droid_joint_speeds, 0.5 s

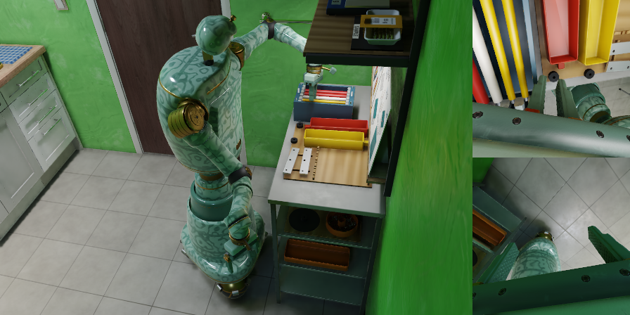R joints 37 -11 67 109 94 139 83, 321 -472 -3, 0 0 -100, -50 -86 0, 110. L joints 91 81 -90 116 123 -91 49, 397 357 160, 2 -22 -97, -20 -96 22, 17. Torso joints 324. Base. Camera 712 -1287 1255, -31 69 -65, 94 33 -10

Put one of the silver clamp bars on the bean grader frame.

[0.00, 0.00, 0.00, 0.00, 0.00, 0.00, 0.00, 0.00, -0.04, -0.81, -0.09, 0.12, -0.38, -0.10, -0.27, 0.79, -0.001, 0.000, 0.000, 0.000]
